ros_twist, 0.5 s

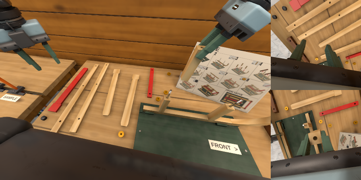R 505 -141 360, 2 37 -93, 100 -5 1, 27. L 420 384 310, 0 0 -100, 77 -64 0, 52. Base. Head 10 52. Camera 198 13 514, 60 11 -79, 18 -98 0

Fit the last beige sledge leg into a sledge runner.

right_twist: {linear: {x: -0.034, y: 0.002, z: 0.036}, angular: {x: -0.01, y: 0.01, z: 0.08}}
right_gripper: {position: 0.000}
left_twist: {linear: {x: 0.000, y: 0.000, z: 0.000}, angular: {x: 0.00, y: 0.00, z: 0.00}}
left_gripper: {position: 0.052}
cmd_vel: {linear: {x: 0.000, y: 0.000}, angular: {z: 0.000}}
head: {pan: 0.00, tilt: 0.00}
